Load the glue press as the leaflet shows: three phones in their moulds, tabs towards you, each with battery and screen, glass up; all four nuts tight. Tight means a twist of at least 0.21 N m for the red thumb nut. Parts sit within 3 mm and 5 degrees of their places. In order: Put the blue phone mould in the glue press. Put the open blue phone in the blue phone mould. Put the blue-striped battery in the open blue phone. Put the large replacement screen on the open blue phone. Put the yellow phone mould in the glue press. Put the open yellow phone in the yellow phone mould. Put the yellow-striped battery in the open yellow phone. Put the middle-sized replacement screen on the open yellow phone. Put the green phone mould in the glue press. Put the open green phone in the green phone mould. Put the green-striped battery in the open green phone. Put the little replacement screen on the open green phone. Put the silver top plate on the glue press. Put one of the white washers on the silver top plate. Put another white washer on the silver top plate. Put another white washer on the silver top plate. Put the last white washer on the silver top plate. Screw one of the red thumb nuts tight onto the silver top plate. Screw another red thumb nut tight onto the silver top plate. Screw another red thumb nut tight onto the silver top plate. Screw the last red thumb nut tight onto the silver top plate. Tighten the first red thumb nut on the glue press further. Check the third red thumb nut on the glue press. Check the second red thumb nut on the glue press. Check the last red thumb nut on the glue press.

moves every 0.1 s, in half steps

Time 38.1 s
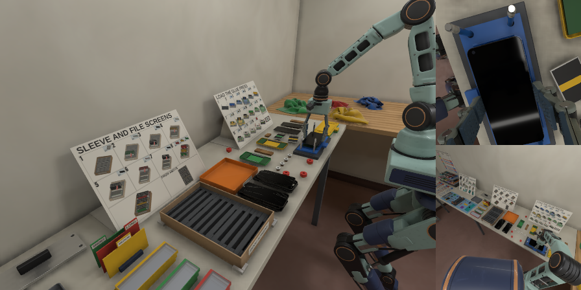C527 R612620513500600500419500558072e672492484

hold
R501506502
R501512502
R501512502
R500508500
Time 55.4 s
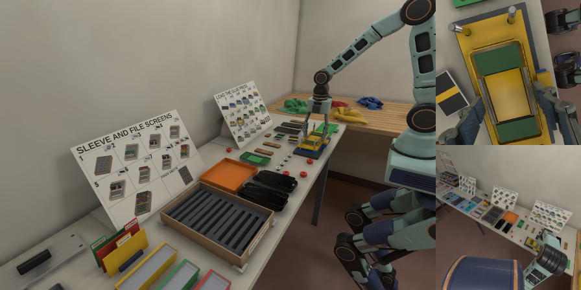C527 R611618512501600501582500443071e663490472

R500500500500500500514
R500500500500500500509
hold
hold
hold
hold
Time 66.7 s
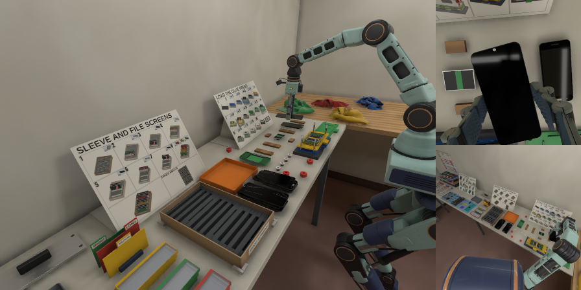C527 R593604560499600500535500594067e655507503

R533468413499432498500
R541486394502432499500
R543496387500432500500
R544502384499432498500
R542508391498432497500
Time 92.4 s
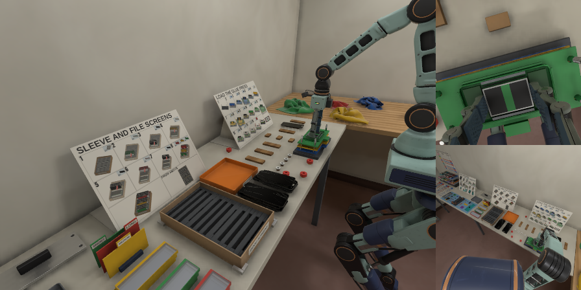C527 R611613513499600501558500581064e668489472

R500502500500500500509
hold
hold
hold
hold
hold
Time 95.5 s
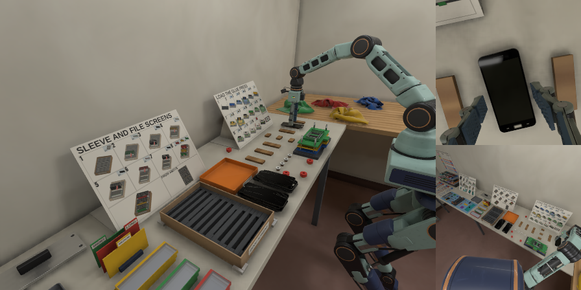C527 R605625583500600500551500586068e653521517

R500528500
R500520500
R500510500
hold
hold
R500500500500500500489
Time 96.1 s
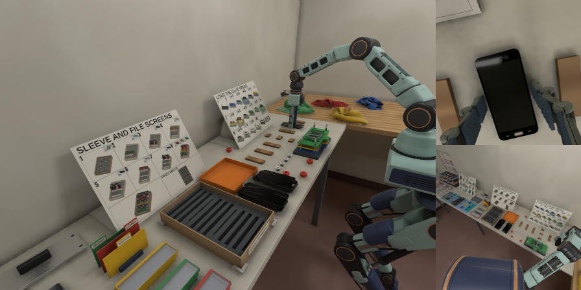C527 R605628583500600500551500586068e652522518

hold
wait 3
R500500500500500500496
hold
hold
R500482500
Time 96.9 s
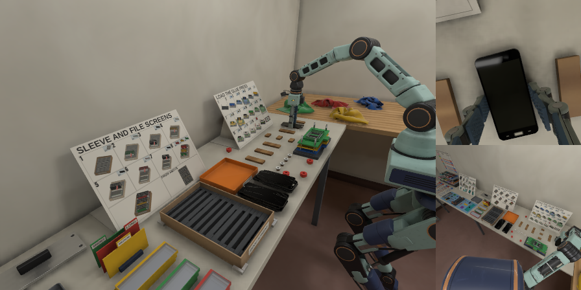C527 R605628583500600500551500586061e652522518

R500458500
R500428500500496500500
R501410494500488500500
R504414469500466500500
R506432439500444500500
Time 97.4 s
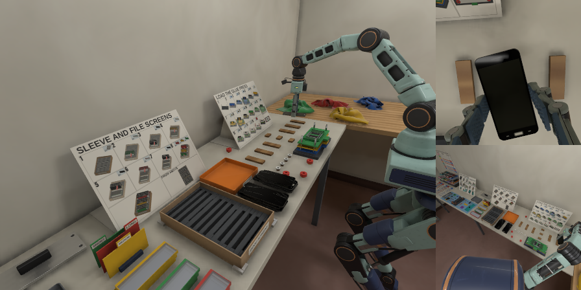C527 R606608578499600501535500594061e656514512

R508460407500436500500
R510482383499434498500
R512496373499434498500
R512498373499436498500
R512500373499438498500
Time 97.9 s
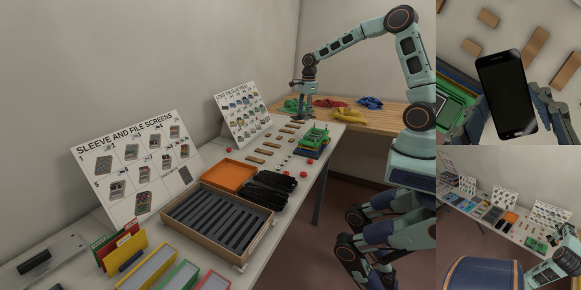C527 R609604546499600501473499596061e666497493

R511500372499438498500
R511504375499438498500
R511508385499440498500
R510514409496448498500
R505518435497458500500
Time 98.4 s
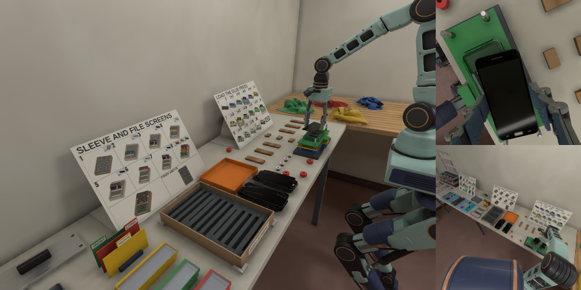C527 R611607516500600501427500568061e672489475

R502522463497470500500
R499522483497482500500
R499514496498492501500
hold
hold
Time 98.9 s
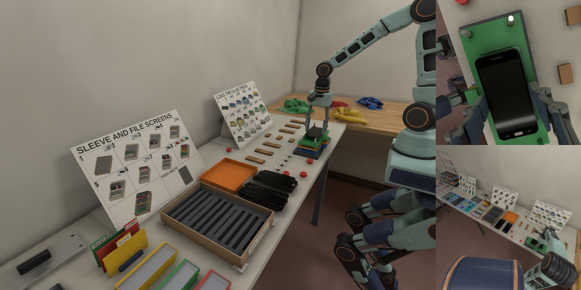C527 R611610512499600500419500558061e672489474

R500500500
R500502500
R500506500499500498500
R501510502
R501512502
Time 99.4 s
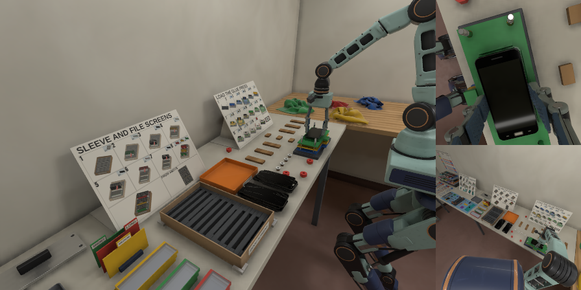C527 R612612513500600499419501558061e672489476

R500510500
hold
hold
hold
R500500500502500499515
R500500500502500499509
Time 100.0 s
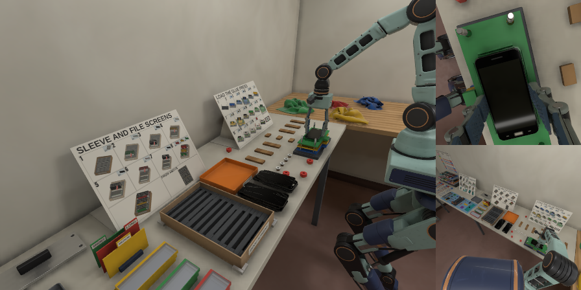C527 R611613513500600500419501558063e671490476

R500500500500500500500
hold
hold
hold
R500480500
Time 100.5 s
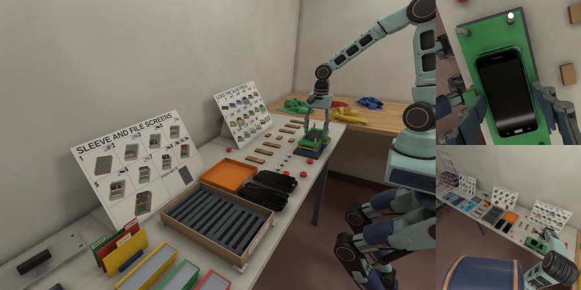C527 R612612513501600500419501558070e671490476

R500456500
R502432499
R500422500
R500434500500500500500
R500456500
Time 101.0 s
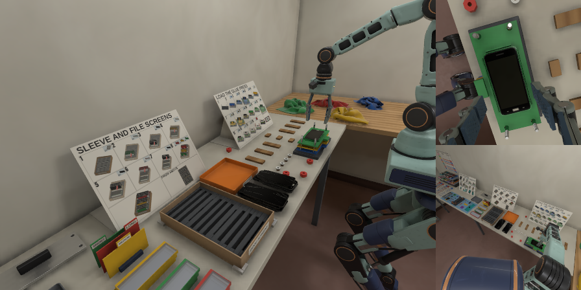C527 R612595513500600500419500558070e675487466

R500478500
hold
hold
hold
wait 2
B500502500
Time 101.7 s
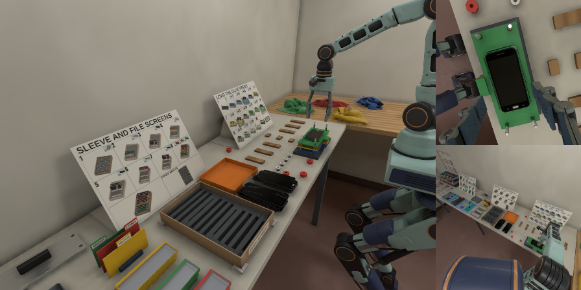C527 R611593513500600500419500558070e676487465

B501504500
B501506500
B502507500
B502509500
B502511500
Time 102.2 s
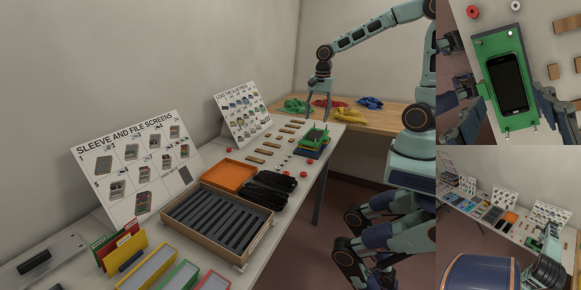C527 R609593510500600500419500558070e673487463

B502513500
B503515500
B504517500
B504518499
B504520499
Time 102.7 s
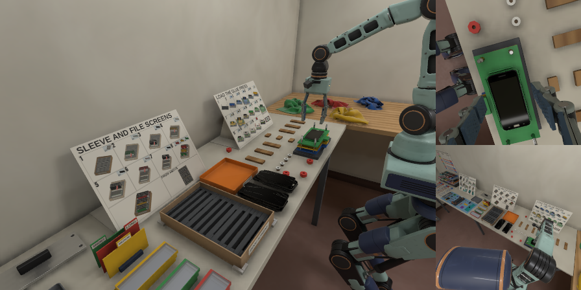C527 R603593505500600500419500559070e667487457

B504522500
B504523500
B505524500
B505526500
B506528500
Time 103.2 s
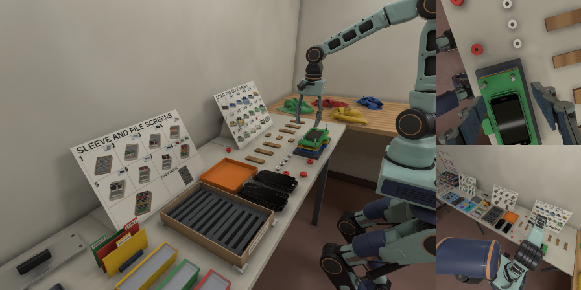C527 R593593496500600500419500559070e657487448

B506529499
B506530499
B506532500
B506533500
B507533500
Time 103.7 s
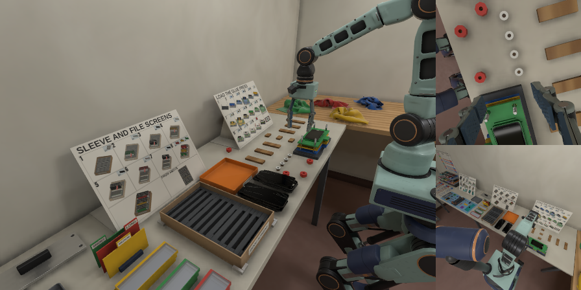C527 R580593484500600500419500559070e644487436

B507534500
B507535500
B507537499
B507537499
B508538499
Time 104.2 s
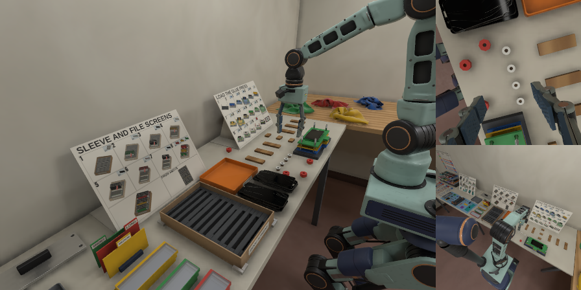C527 R566593470500600500419500559070e630487422

B508539500
B508539500
B508540500
B508540499
B508540499
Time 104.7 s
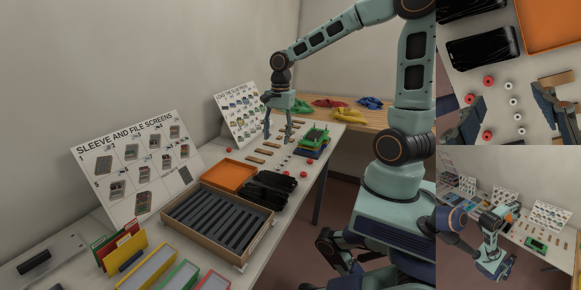C527 R551593457500600500419500559070e613487407

B508540500
B507540500
B507540500
B508540499
B509540499
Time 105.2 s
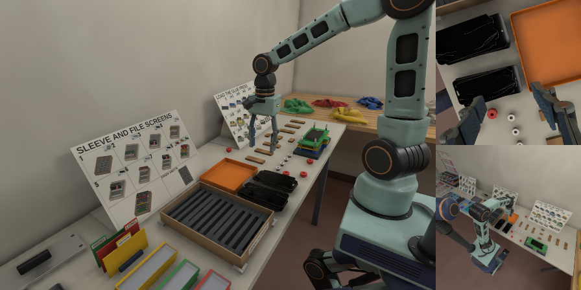C527 R535593441500600500419500559070e597487392

B508540500
B508539500
B508539500
B507538499
B507537499
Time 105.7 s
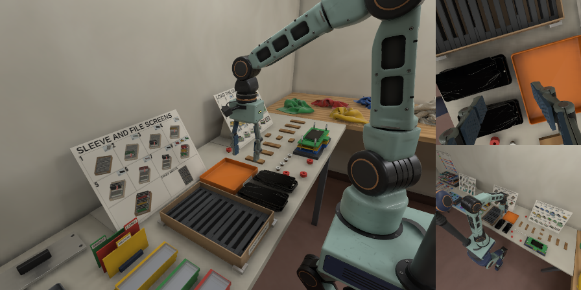C527 R517593425500600500419500559070e581487377

B507537500
B507536500
B507535500
B507534499
B507533499
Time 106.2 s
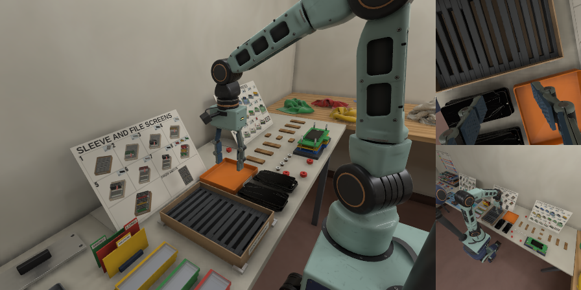C527 R502593412500600500420500559070e566487364

B507532500
B506531500
B505530500
B505529500
B506527500
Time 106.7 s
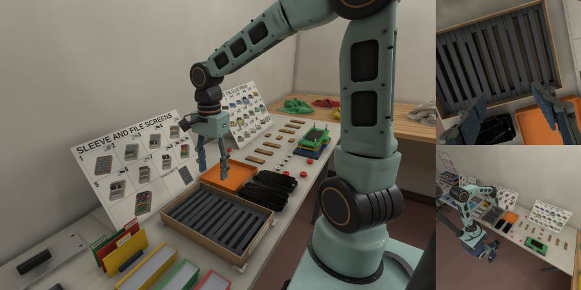C527 R489593400500600500420500559070e553487352

B506525499
B505524499
B504522500
B504520500
B504519500
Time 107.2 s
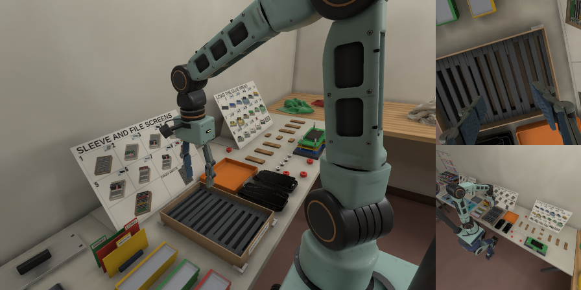C527 R481593392500600500420500560070e543487343

B503518500
B503516500
B503514500
B503512500
B502510500
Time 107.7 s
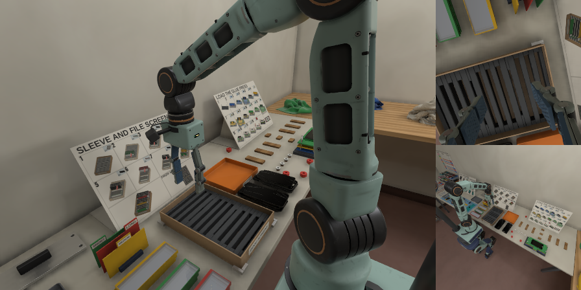C527 R473593386500600500420500560070e537487337

B501509500
B501507500
B501505500
hold
hold
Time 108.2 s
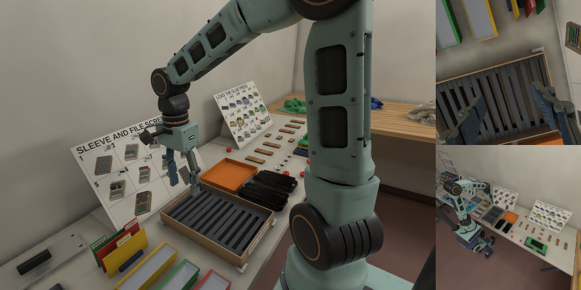C527 R471593383500600500420500560070e534487335

hold
hold
R497500500500502500500
R486502496500514500500
R469506489500528500500
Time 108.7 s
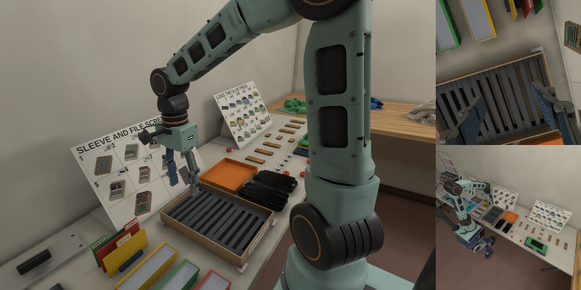C527 R470593383500600500423500563070e534487336

R448512482500546500500
R430514476500564500500
R414516471500578500500
R403518467498588501460
R399520465498592501500
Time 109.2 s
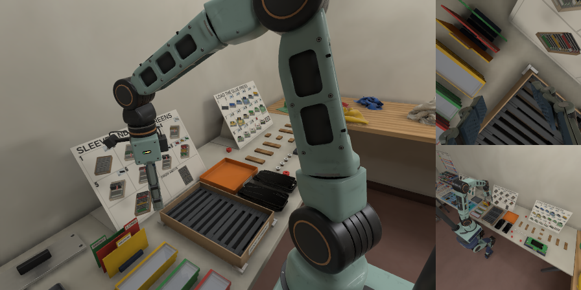C527 R452597377501600500467500594070e523491347

R400520467501594502500
R399520465501596502500
R399520465500594503500
R400520467500592503500
R400520467500594503500
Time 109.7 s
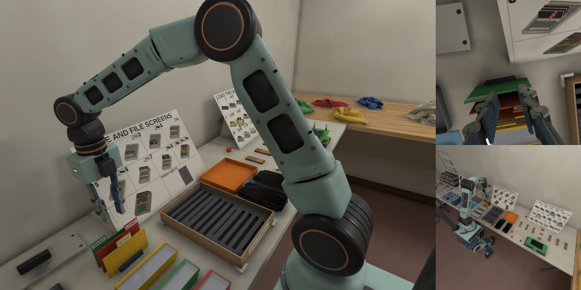C527 R422603367501600500559499580030e501501350

R400518467500594503500
R400518467500594503500
R397520466500594503500
R398520468498592501500
R400520467500592500500
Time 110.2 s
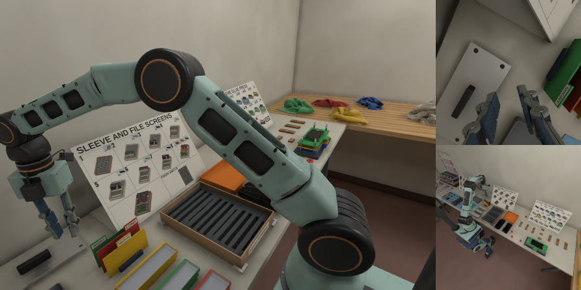C527 R394608358501600499600499505030e477518344

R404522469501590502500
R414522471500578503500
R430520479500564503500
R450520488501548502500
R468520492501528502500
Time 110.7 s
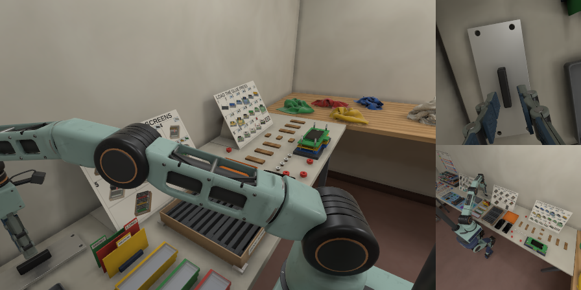C527 R373614351501600500581499442030e459547337

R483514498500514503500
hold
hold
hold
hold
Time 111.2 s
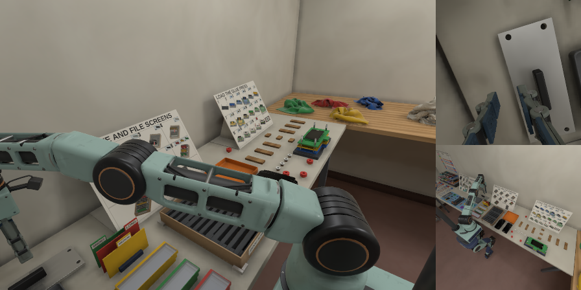C527 R371616351500600500577500437030e457553337

hold
R507490489
R513480477
R523482459
R532496447500502500500
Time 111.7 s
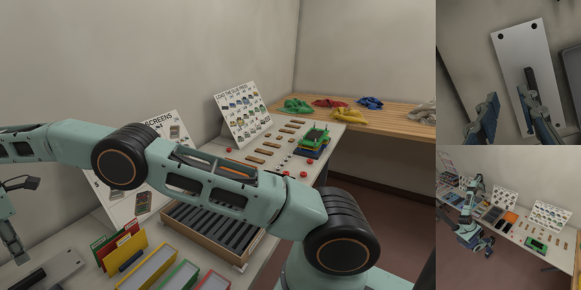C527 R373613346500600500577500437030e461541335

R528502455
R519506470
R509506488
hold
hold
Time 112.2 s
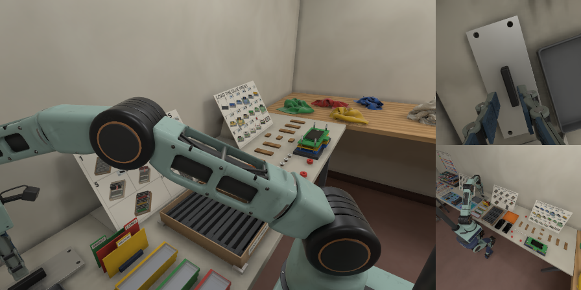C527 R378614339500600500577500436030e465532331

hold
R500516497500498500500e498504507
R499530496500496500500
R500538497
R502536499500498500500
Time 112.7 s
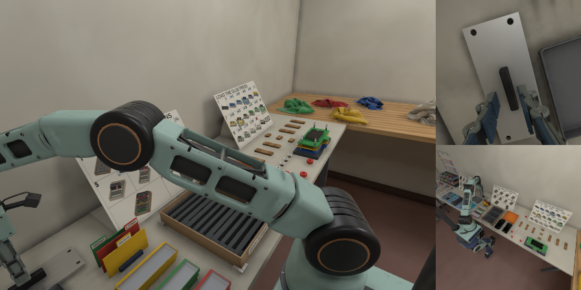C527 R378618338500600500578500437030e464533332

R500530500
R498520501
R500510500
hold
hold
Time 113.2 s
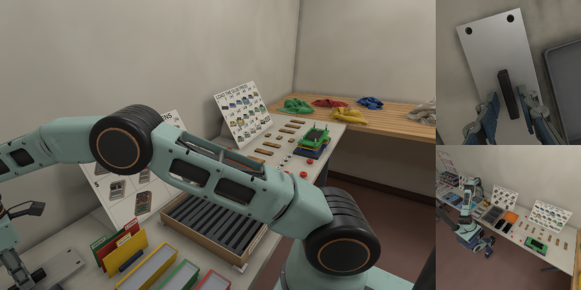C527 R378624338500600500578500438030e463535332

R500498500500500500470
hold
hold
hold
hold
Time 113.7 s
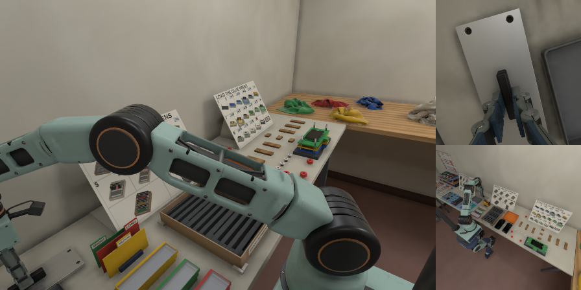C527 R378624338500600500578500438014e464535332

hold
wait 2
R500486500
R500468500
R502440499
R506418495
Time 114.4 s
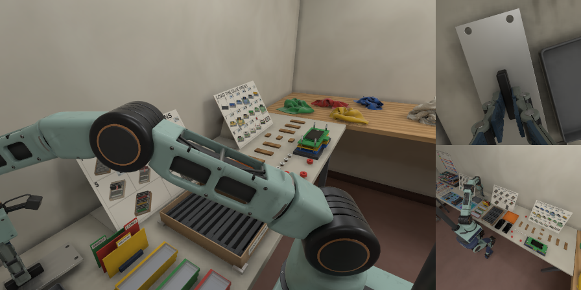C527 R378618338500600500578500438013e465533332

R516402488
R528396481
R545406470
R562420456
R576448445
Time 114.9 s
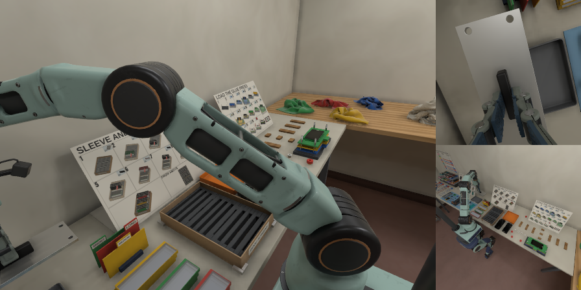C527 R388593331499600500578500438013e476516328

R584474439
R581494441
R570502450
R548508467
R526512482
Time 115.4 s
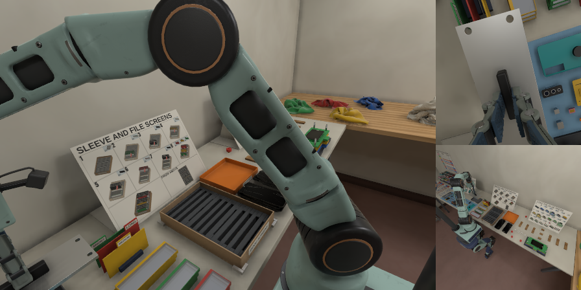C527 R407592317499600500578501438013e493501323

R511508491
hold
hold
hold
hold
B500498500
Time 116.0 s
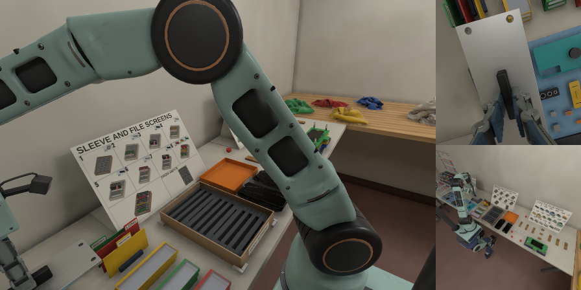C527 R408593316500600500578500438013e493501322

B499495500
B498491500
B497487500
B496483501
B496480501
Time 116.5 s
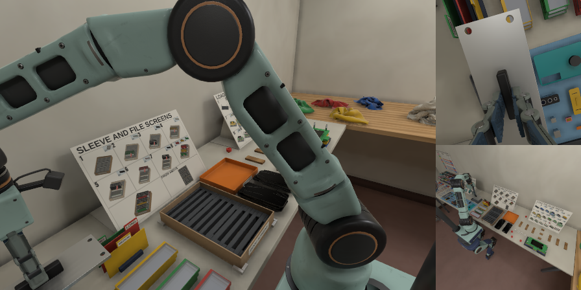C527 R413593320500600500578500438013e498501326

B495478500
B494475500
B494472501
B494469501
B493467501
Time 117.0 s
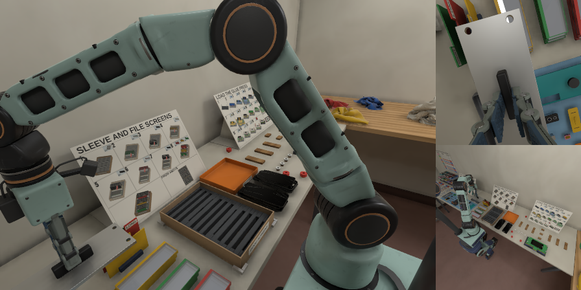C527 R424593329500600500579500438013e509501336

B492465501
B492464501
B492463500
B492462500
B492462501
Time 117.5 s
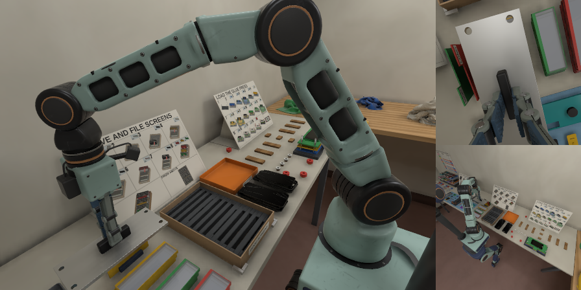C527 R439593342500600500579500438013e524501349

B492462501
B492463501
B492463501
B492464501
B493466501
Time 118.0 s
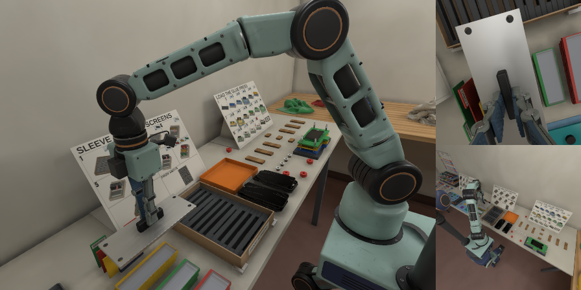C527 R455593356500600500579500439013e540501363

R500498500 B493467501
B493469500
B494472500
B495474501
B495477501
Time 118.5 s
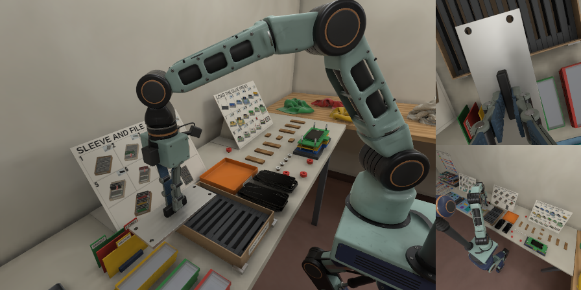C527 R468593367500600500579500439013e552501374

B496481500
B496484500
B497487500
B498491500
B499494500
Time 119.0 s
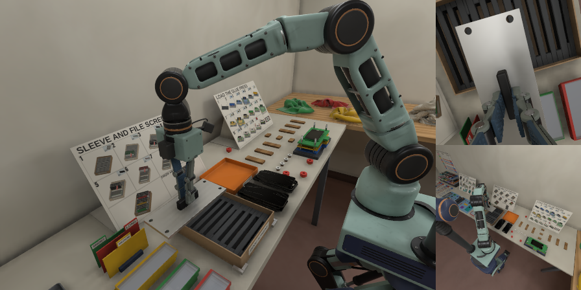C527 R474593373500600500579500439013e559501380

hold
hold
hold
hold
hold
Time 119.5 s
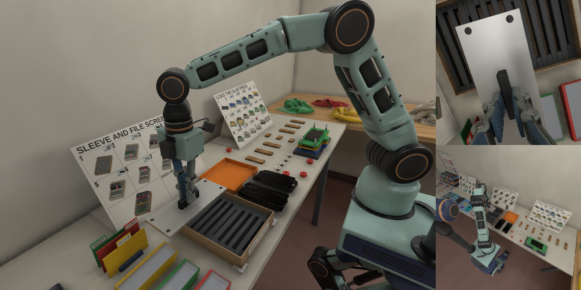C527 R474593373500600500579500439013e559501380

R513496510
R527498525
R546496543
R562496556
R576498570
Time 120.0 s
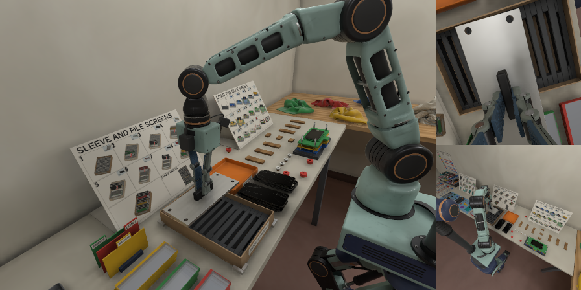C527 R486594383499600499579500439013e568496383

R586498580
R588498583
R591498584502498499500
R589498580
R588498583
